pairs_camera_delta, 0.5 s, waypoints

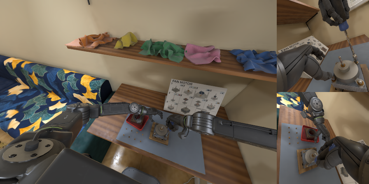R 181 197 518, -4 76 64, -41 -60 68, 19, tips 12 21 104, 20 51 105, 5 56 105, -9 36 47, -18 35 43. L 134 193 653, 48 73 48, -86 48 13, 49, tips 13 -8 104, 20 -70 106, 5 -70 105, -8 -34 55, -18 -33 50. Base. Camera 754, 0 -70 -71

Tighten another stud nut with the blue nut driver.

R: position x=+3 y=-1 z=-2 rotation rx=-0.2 ry=-44.2 rz=-43.6 grip=-15 thumb thumb_x=+1 thumb_y=+9 thumb_z=-2 index index_x=-1 index_y=-3 index_z=-1 middle middle_x=+1 middle_y=-6 middle_z=-2 ring ring_x=+0 ring_y=+0 ring_z=+0 little little_x=+0 little_y=+0 little_z=+0 | L: position x=+0 y=+0 z=+0 grip=+1 thumb thumb_x=+0 thumb_y=+0 thumb_z=+0 index index_x=+0 index_y=+0 index_z=+0 middle middle_x=+0 middle_y=+0 middle_z=+0 ring ring_x=+0 ring_y=+0 ring_z=+0 little little_x=+0 little_y=+0 little_z=+0 | base forward=+0 left=+0 turn_left=+0.0
